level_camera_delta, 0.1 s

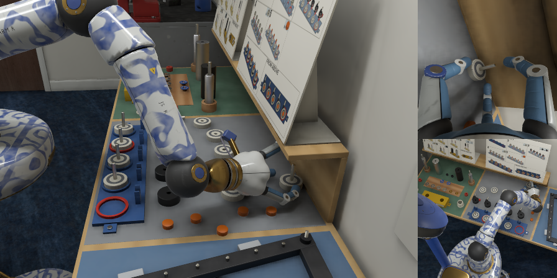R 168 436 640, 79 31 52, 61 -48 -63, 66, tips 0 -41 146, 36 21 146, -35 20 146. Base. Camera 479, 1 49 87, 100 -1 0

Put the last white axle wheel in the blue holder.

R514509508500500500499t500500500i500500500m500500500
